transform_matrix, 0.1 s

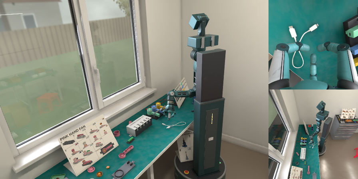R 79 301 819, 13 10 -99, 92 -38 8, 24, tips 0 -20 136, 17 10 137, -17 10 136. Base. Camera -1454 923 1803, 91 -19 -37, -24 -97 -10
matrix: 0.368 0.921 0.126 0.079 0.919 -0.381 0.102 0.301 0.143 0.078 -0.987 0.819; gripper: 0.024; thumb: 0.000 -0.020 0.136; index: 0.017 0.010 0.137; middle: -0.017 0.010 0.136
base: 0.000 0.000 0.000

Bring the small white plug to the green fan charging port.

matrix: 0.339 0.933 0.119 0.068 0.929 -0.352 0.114 0.305 0.148 0.072 -0.986 0.817; thumb: 0.000 -0.021 0.136; middle: -0.018 0.010 0.136
